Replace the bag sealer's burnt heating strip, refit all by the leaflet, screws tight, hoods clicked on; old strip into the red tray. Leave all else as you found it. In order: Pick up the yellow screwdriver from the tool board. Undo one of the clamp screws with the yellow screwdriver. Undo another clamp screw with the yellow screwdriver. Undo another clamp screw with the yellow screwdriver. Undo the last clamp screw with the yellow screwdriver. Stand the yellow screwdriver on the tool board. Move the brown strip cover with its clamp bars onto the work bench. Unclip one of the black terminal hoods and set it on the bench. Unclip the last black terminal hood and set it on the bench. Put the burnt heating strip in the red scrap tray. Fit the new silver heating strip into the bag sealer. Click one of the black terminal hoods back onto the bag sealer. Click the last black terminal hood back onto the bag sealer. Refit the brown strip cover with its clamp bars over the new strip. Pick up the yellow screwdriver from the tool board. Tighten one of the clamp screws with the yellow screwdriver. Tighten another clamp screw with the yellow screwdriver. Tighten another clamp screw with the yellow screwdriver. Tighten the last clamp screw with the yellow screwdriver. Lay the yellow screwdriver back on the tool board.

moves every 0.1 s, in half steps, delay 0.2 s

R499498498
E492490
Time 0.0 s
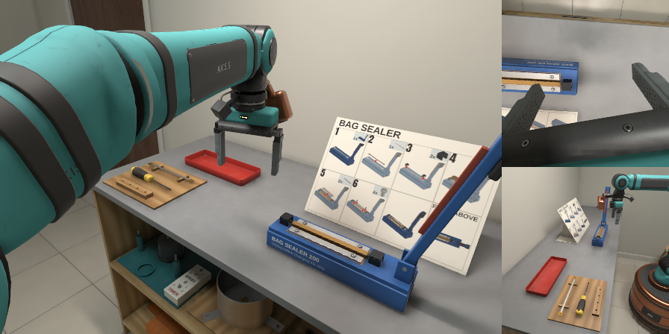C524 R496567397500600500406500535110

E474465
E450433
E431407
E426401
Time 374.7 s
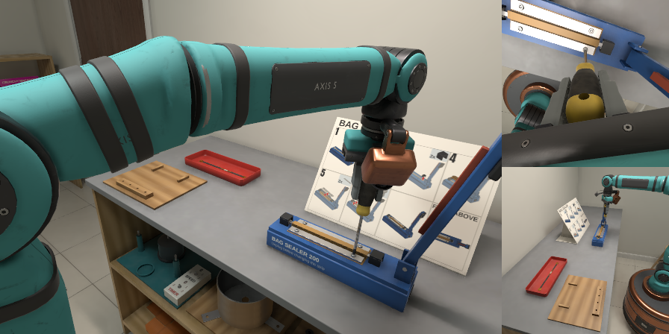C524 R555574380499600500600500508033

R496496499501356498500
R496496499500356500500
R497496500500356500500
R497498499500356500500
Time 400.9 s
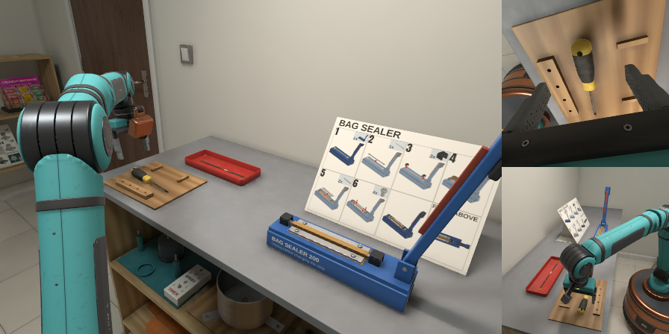C524 R398600496507600495559500580107

R481418472
R489450481
hold
hold
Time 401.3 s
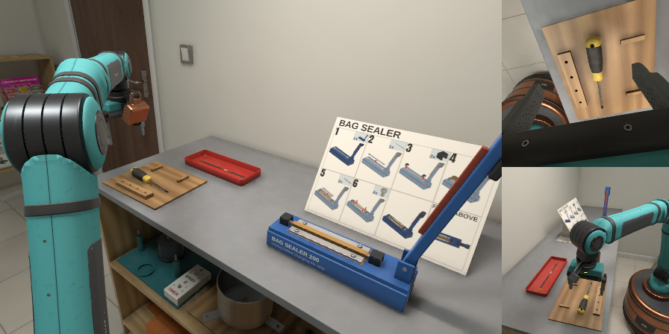C524 R394585491500600500560500580110

hold
hold
hold
hold
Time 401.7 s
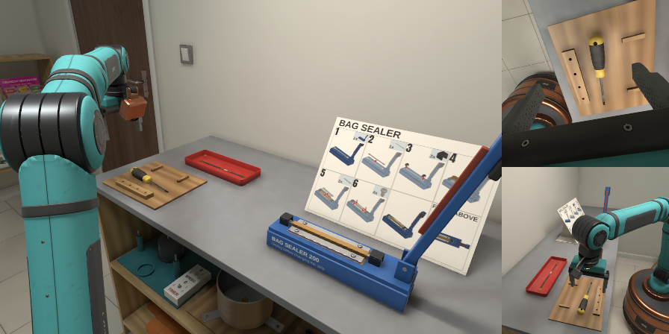C524 R394583491500600500560500580110

R503496498
hold
hold
hold
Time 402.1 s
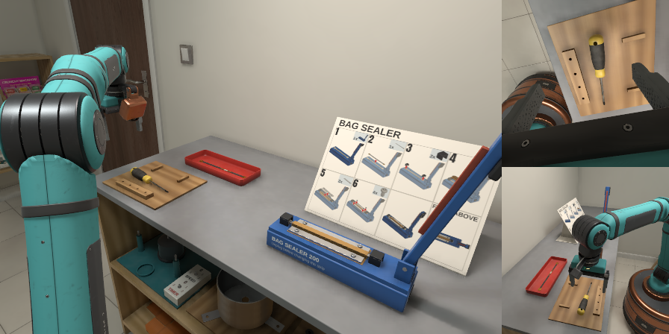C524 R394583491500600500560500580110

hold
hold
hold
hold
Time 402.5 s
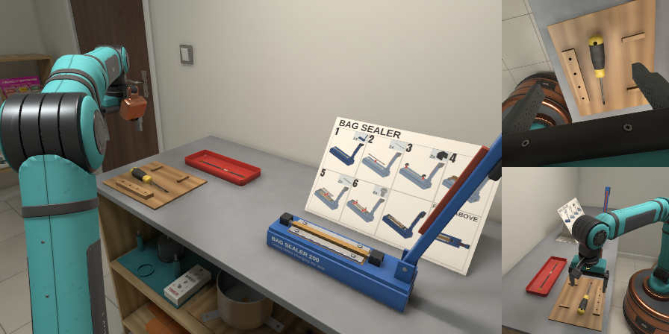C524 R394583491500600500560500580110

done
